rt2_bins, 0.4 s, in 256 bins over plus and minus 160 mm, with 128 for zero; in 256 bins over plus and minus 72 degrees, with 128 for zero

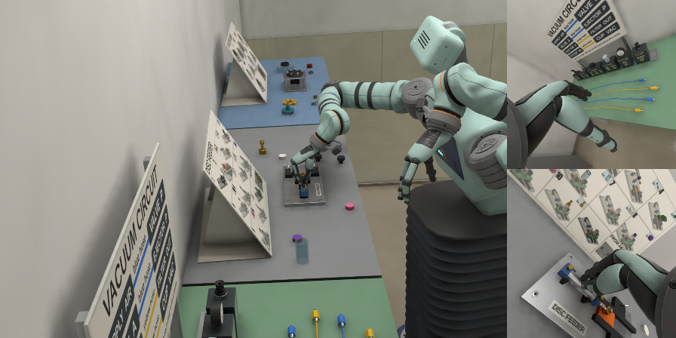R 499 -173 55, 1 -1 -100, 99 -16 1, 0, tips 13 35 105, 20 44 106, 5 43 105. L 400 465 340, 0 0 -100, -82 -57 0, 81, tips 13 10 103, 18 -89 104, 3 -90 105. Base. Camera 828 1509 922, -10 -90 -43, -99 14 -7

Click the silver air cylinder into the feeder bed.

0 128 129 121 129 128 128 255 129 137 124 127 124 126 128 124 126 128 128 128 128 128 128 0 128 128 128 128 128 128 128 128 128 128 128 128
